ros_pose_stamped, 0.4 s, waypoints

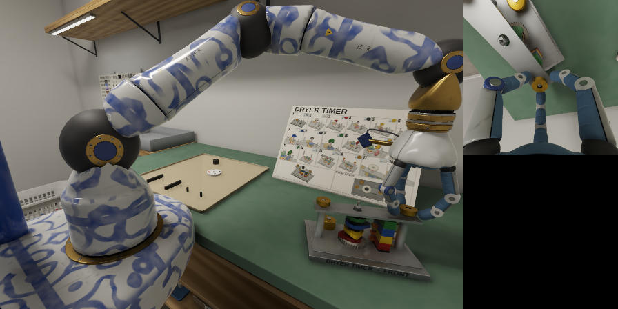R 391 -435 109, 1 0 -100, 71 -70 1, 36, tips 0 -25 146, 23 13 147, -22 13 146. Base. Camera -96 -367 320, 79 55 -29, 57 -82 0
pose: {position: {x: 0.3905, y: -0.4354, z: 0.1085}, orientation: {x: 0.922, y: 0.387, z: 0.003, w: 0.002}}
gripper: {position: 0.0356}
thumb: {thumb_x: 0.0000, thumb_y: -0.0255, thumb_z: 0.1464}
index: {index_x: 0.0226, index_y: 0.0128, index_z: 0.1470}
middle: {middle_x: -0.0224, middle_y: 0.0130, middle_z: 0.1463}
base: {forward: 0.0000, left: 0.0000, turn_left: 0.000}

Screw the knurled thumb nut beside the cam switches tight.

pose: {position: {x: 0.3880, y: -0.4351, z: 0.1092}, orientation: {x: 0.637, y: 0.770, z: 0.000, w: 0.003}}
gripper: {position: 0.0353}
thumb: {thumb_x: 0.0000, thumb_y: -0.0256, thumb_z: 0.1464}
index: {index_x: 0.0227, index_y: 0.0130, index_z: 0.1470}
middle: {middle_x: -0.0223, middle_y: 0.0128, middle_z: 0.1463}
base: {forward: -0.0001, left: -0.0001, turn_left: 0.000}
